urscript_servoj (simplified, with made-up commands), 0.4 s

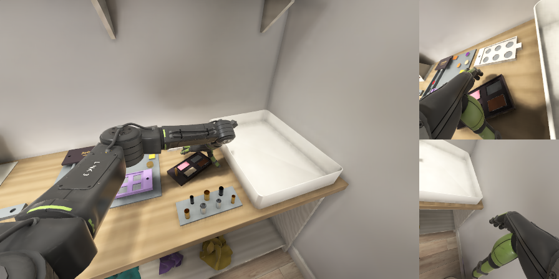R joints 88 82 -60 134 -100 87 -130, 379 -304 242, 0 0 -100, 100 0 0, 96, tips 15 -12 123, 21 106 124, 4 106 125, -13 107 122, -28 104 102. L joints 80 30 -91 76 52 -103 121, 574 265 34, -1 1 -100, -23 -97 0, 96, tips 14 36 108, 20 -129 107, 4 -127 110, -13 -127 107, -31 -120 89. Torso joints 344. Base. Camera 102 32 546, 73 31 -61, 39 -92 0
right: servoj([1.5354, 1.4325, -1.0406, 2.3328, -1.7374, 1.5238, -2.2613])
right: rq_move(0)
right: set_thumb([0.015, -0.012, 0.123])
right: set_index([0.021, 0.106, 0.124])
right: set_middle([0.004, 0.106, 0.125])
right: set_ring([-0.013, 0.107, 0.122])
right: set_little([-0.028, 0.104, 0.102])
left: servoj([1.3969, 0.5276, -1.5871, 1.3245, 0.9038, -1.7913, 2.1145])
left: rq_move(0)
left: set_thumb([0.014, 0.036, 0.108])
left: set_index([0.020, -0.129, 0.107])
left: set_middle([0.004, -0.127, 0.110])
left: set_ring([-0.013, -0.127, 0.107])
left: set_little([-0.031, -0.120, 0.089])
set_torso([0.344])
set_base([0.000, 0.000, 0.0000])

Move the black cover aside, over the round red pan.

right: servoj([1.5373, 1.4318, -1.0393, 2.3327, -1.7357, 1.5262, -2.2610])
left: servoj([1.4497, 0.5584, -1.5939, 1.3634, 0.9396, -1.8193, 2.1020])
left: set_thumb([0.015, 0.024, 0.116])
left: set_index([0.021, -0.116, 0.118])
left: set_middle([0.004, -0.116, 0.119])
left: set_ring([-0.013, -0.116, 0.116])
left: set_little([-0.029, -0.109, 0.099])
